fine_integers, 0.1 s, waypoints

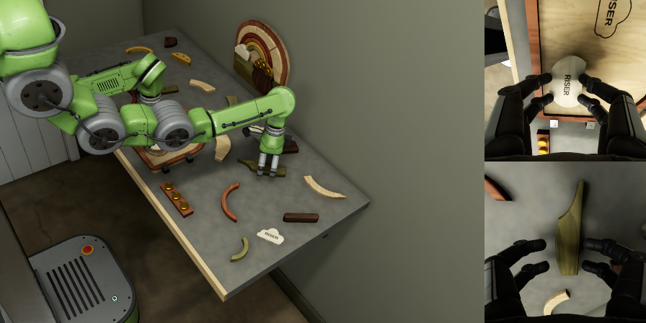R 637 -302 26, 0 0 -100, 70 71 0, 49, tips 18 -32 131, 18 32 131, -18 32 131, -18 -32 131. L 389 -35 44, 0 1 -100, 100 5 0, 38, tips 18 27 146, 18 -27 146, -18 -26 146, -18 28 146. Base. Camera -46 -928 984, 47 51 -72, 80 -59 10
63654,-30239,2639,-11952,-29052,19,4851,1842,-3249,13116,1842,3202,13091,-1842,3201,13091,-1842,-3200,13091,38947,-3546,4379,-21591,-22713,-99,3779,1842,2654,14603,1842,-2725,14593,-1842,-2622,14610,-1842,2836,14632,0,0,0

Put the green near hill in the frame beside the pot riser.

63650,-30139,2719,-11729,-29141,37,4804,1842,-3231,13148,1842,3281,13135,-1842,3281,13135,-1842,-3280,13135,38757,-4040,3936,-21655,-22715,2,2289,1842,2110,14473,1842,-1595,14294,-1842,-1494,14308,-1842,1486,14298,-46,23,-1
